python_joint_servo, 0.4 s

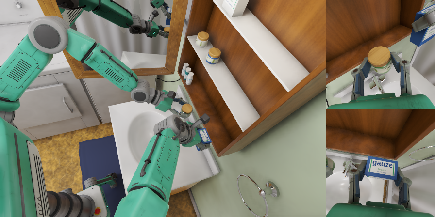R joints 135 2 40 84 -85 -48 88, 682 -97 424, 69 -13 -71, -19 -98 0, 58. L joints 131 9 30 94 -17 17 -17, 698 52 397, 75 -52 -41, -57 -82 0, 46. Torso joints 393. Base. Camera 378 -240 1058, 30 44 -85, 89 -45 8
right.servo_j([2.352, 0.032, 0.703, 1.464, -1.476, -0.840, 1.533])
right.gripper.move(0.058)
left.servo_j([2.286, 0.156, 0.525, 1.636, -0.297, 0.299, -0.300])
left.gripper.move(0.046)
torso.move(0.393)
base.move(0.000, 0.000, 0.000)

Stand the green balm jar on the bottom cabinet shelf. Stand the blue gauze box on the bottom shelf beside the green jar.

right.servo_j([2.321, 0.029, 0.698, 1.408, -1.464, -0.836, 1.491])
right.gripper.move(0.048)
left.servo_j([2.285, 0.154, 0.526, 1.632, -0.296, 0.296, -0.299])
left.gripper.move(0.038)
